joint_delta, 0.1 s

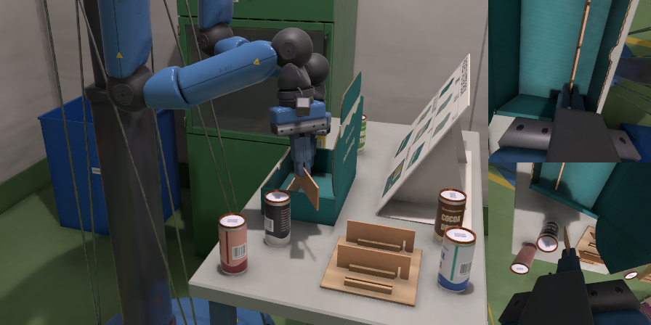R joints -11 -9 120 -10 -104 -116, 394 -193 1006, 14 -14 -98, 82 57 4, 2. L joints -21 -13 103 9 -87 -69, 336 77 894, 0 -18 -98, -100 0 0, 7. Torso joints 845. Base. Camera 626 -1092 1447, -33 85 -42, 94 35 -2

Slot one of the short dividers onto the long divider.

R461472520507515453498 L500500500500500500502 B500500500
